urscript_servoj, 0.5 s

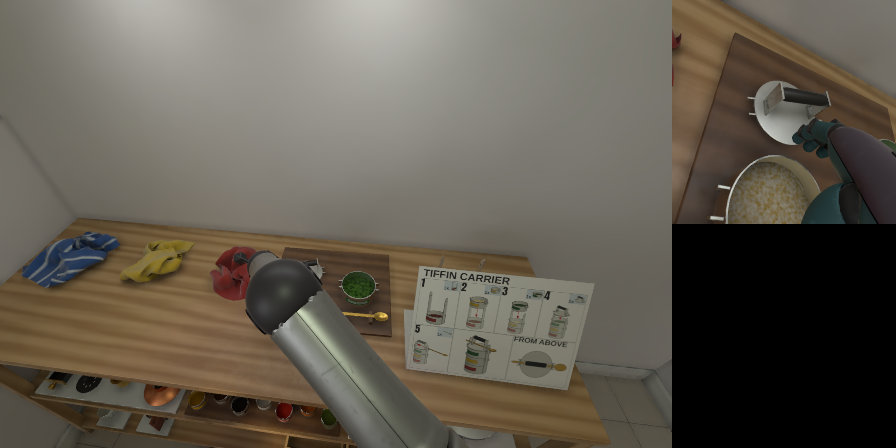R joints -53 67 -19 67 -15 36 78, 570 381 86, -13 5 -99, 93 -33 -14, 96, tips 15 -27 115, 21 120 115, 4 121 117, -13 121 113, -29 117 92. Torso joints 823. Base. Camera 26 166 876, 74 9 -67, 12 -99 0
servoj([-0.9243, 1.1695, -0.3293, 1.1647, -0.2614, 0.6312, 1.3657])
rq_move(0)
set_thumb([0.015, -0.027, 0.115])
set_index([0.021, 0.120, 0.115])
set_middle([0.004, 0.121, 0.117])
set_ring([-0.013, 0.121, 0.113])
set_little([-0.029, 0.117, 0.092])
set_torso([0.823])
set_base([0.000, 0.000, 0.0000])

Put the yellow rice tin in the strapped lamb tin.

servoj([-0.9150, 1.2635, -0.3276, 1.0897, -0.2306, 0.6539, 1.4183])
set_ring([-0.013, 0.122, 0.113])
set_base([0.000, 0.000, 0.0001])
